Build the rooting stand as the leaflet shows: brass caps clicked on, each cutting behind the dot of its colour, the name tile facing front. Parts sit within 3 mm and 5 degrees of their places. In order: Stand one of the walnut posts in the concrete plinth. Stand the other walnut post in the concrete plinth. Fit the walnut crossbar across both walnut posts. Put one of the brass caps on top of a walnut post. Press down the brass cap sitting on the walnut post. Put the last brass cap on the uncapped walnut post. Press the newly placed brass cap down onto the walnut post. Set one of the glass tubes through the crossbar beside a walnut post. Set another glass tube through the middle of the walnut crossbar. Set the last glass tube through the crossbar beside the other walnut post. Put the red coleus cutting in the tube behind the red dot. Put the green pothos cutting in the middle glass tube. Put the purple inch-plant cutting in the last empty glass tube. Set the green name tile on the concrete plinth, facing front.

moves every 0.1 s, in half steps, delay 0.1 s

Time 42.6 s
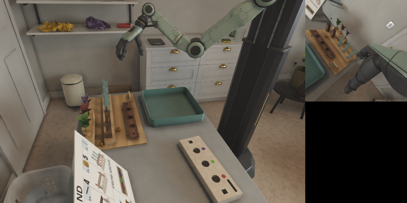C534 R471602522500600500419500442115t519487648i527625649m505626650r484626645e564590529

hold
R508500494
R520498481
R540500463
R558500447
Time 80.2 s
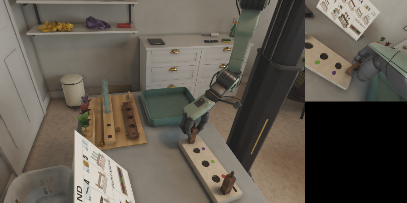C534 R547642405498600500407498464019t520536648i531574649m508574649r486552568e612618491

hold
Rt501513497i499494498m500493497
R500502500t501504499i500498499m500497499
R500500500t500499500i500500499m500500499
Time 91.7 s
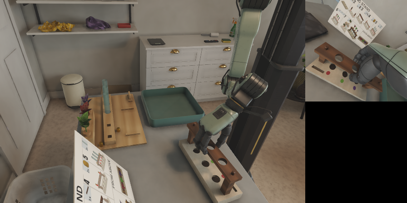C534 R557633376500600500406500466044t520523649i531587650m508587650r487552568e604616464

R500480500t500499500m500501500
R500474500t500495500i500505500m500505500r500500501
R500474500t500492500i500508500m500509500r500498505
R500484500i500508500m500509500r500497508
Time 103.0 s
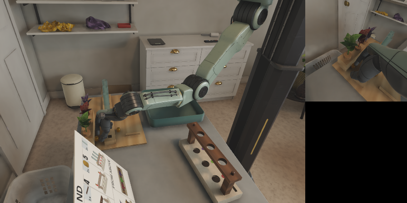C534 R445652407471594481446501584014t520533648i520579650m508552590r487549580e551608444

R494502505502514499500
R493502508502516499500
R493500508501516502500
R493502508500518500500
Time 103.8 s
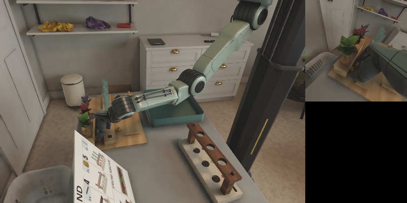C534 R442653410467594489469500595014t520533648i520579650m508552590r487549580e544598439

R494500505502514499500
R496500504502510499500
R499500503500506500500
hold
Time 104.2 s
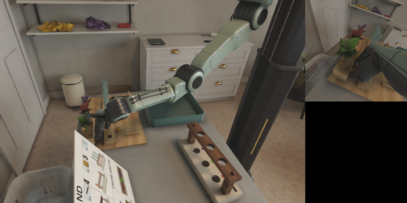C534 R441653411467594492477500597014t520533648i520579650m508552590r487549580e541593437

hold
hold
hold
R496514497
R496528496499500498500
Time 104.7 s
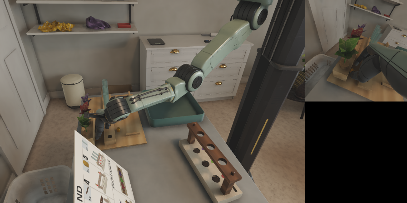C534 R441654411467594492477500597014t520533648i520579650m508552590r487549580e540592436

R496530497
R500524500
R501512502
hold
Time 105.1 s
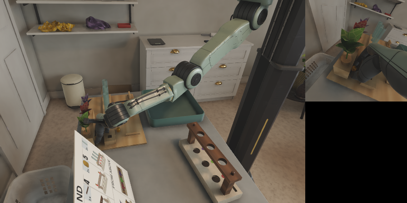C534 R440659411467594492477500597014t520533648i520579650m508552590r487549580e539589435

R500500500
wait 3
Rt500503500i500497500
Rt500504500i500496500
hold
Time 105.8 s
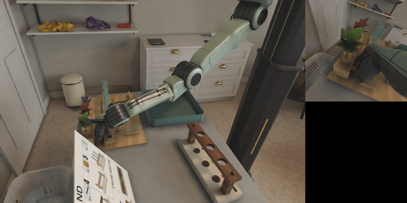C534 R440660411467594492477500597012t520534648i520578650m508552589r487549580e539589435

Rt500503500i501496500
Rt500503500i501496500
Ri501496500
Rt500503500i500496500
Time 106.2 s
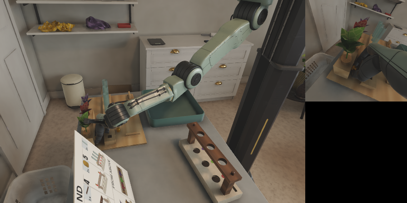C534 R440660411467594492477500597006t520538648i521574650m508552589r487549580e539589435

Rt500499500i500499500
Rt500504499i500495498m500500499r500500499
Rt501509498i502491497m500499496r500500496
Rt501512496i502489496
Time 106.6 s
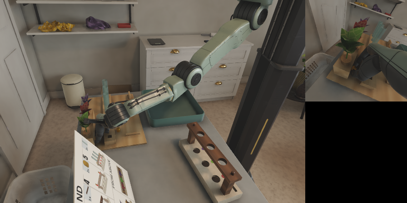C534 R440660411467594492477500597004t520538648i521571650m508552588r487549579e539589435

Rm500500496r500500496
Rt501512497i501489497m500500496r500500497
Rm500500496r500500497
Rm500500496r500500497
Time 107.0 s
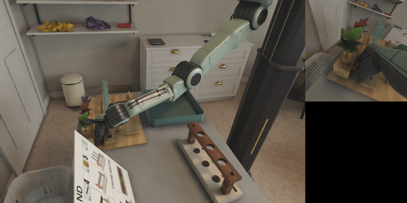C534 R440660411467594492477500597003t519540648i522571650m508552584r487549574e539589435

Rm500500496r500501497
hold
R503490501m500500496r500501497
R505472502
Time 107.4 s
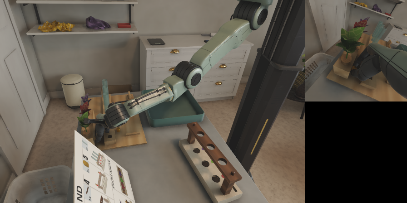C534 R440659411467594492477500597003t519540648i521571650m508552579r487550571e539590436

R509460500500494500500t502511497m500501498r500501497
R514458497500488500500
R522458496502484499500m500502499r500502498
R530458489502478499500
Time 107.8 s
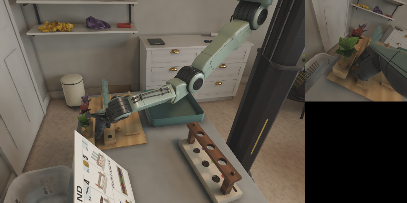C534 R444649410468594490469500595003t519540648i521571650m508553577r487551568e545599439

R538458486502474499500
R545456482502470499500
R550454480504466498500
R551458477504464500500
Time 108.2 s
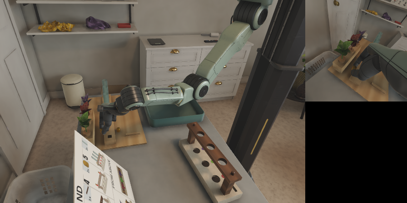C534 R452640406471595485451499587004t519540648i521571650m508554576r487552567e554610442

R553462476502462499500
R552464474502462499500
R550464475502464499500
R550468475501464497500
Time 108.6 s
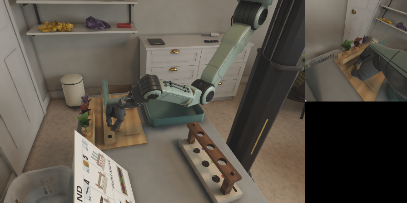C534 R464632401477595479428498570004t519540648i521571650m508554576r487552567e562617445

R550472475501462497500
R550474475502462499500
R550474475502462499500
R548474476501464497500
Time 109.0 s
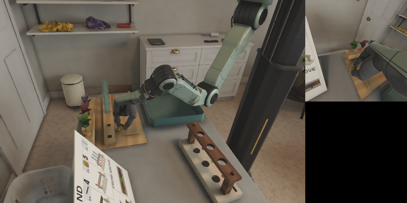C534 R477624394485596474410497543004t519540648i521571650m508554576r487552567e567620447

R548476476501464497500
R548478476501462497500
R548480476501462497500
R548480474499464498500
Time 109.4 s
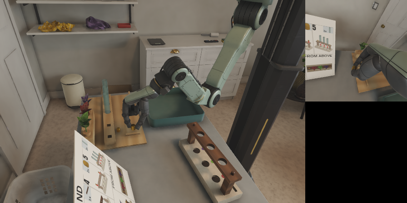C534 R489619388494596473401498515004t519540648i521571650m508554576r487552567e570622448

R548482474499464498500
R548484474501462497500
R548484474501462497500
R549484473499464498500
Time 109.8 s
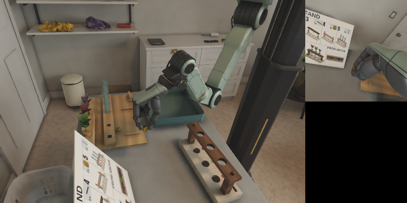C534 R498616383502596473401499490004t519540648i521571650m508554576r487552567e571623449

R549486473499464498500
R549486473499462498500
R549486473498462496500
R551490473498464496500
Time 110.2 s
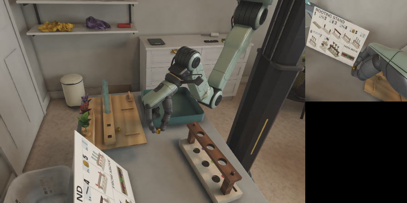C534 R510613377510596474408499462004t519540648i521571650m508554576r487552567e571623448

R551490473499464498500
R551492473499462498500
R553492472500462496500
R554494469500464496500
